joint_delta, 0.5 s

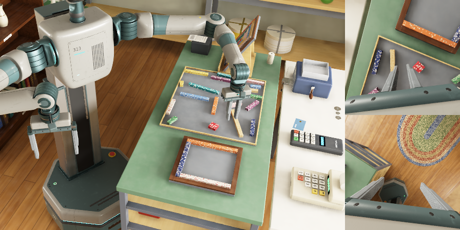R joints 102 65 -86 119 -78 101 -97, 491 -361 271, -1 0 -100, -47 -88 0, 128. L joints 88 63 -97 92 -91 81 4, 602 477 91, 0 -1 -100, -41 -91 1, 29. Torso joints 721. Base. Camera 1532 -737 1341, -57 51 -64, 64 77 4

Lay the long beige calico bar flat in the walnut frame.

L457531498443493459320500 B500500500
